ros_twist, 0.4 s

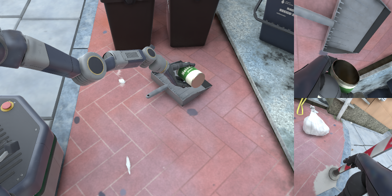R 359 40 310, 0 0 -100, 100 0 0, 96, tips 15 -12 123, 21 106 124, 4 106 125, -13 107 122, -28 104 102. L 262 860 180, 59 81 -4, -7 10 99, 58, tips 16 -9 124, 21 -81 125, 4 -83 125, -12 -85 122, -27 -88 109. Camera 716 152 1040, -45 43 -79, 70 71 -1

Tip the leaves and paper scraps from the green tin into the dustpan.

right_twist: {linear: {x: 0.000, y: 0.000, z: 0.000}, angular: {x: 0.00, y: 0.00, z: 0.00}}
right_gripper: {position: 0.096}
right_thumb: {thumb_x: 0.000, thumb_y: 0.000, thumb_z: 0.000}
right_index: {index_x: 0.000, index_y: 0.000, index_z: 0.000}
right_middle: {middle_x: 0.000, middle_y: 0.000, middle_z: 0.000}
right_ring: {ring_x: 0.000, ring_y: 0.000, ring_z: 0.000}
right_little: {little_x: 0.000, little_y: 0.000, little_z: 0.000}
left_twist: {linear: {x: -0.013, y: 0.008, z: 0.012}, angular: {x: -0.05, y: -0.27, z: 0.13}}
left_gripper: {position: 0.043}
left_thumb: {thumb_x: 0.000, thumb_y: 0.000, thumb_z: 0.000}
left_index: {index_x: 0.000, index_y: 0.000, index_z: 0.000}
left_middle: {middle_x: 0.000, middle_y: 0.000, middle_z: 0.000}
left_ring: {ring_x: 0.000, ring_y: 0.000, ring_z: 0.000}
left_little: {little_x: 0.000, little_y: 0.000, little_z: 0.000}
